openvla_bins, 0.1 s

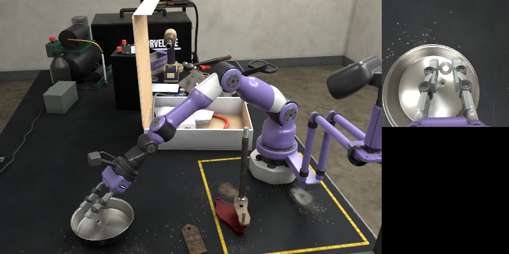R -244 195 872, -67 74 1, -56 -52 65, 18. Camera 658, 0 -88 -48

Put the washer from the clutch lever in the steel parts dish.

128 131 129 128 128 128 49
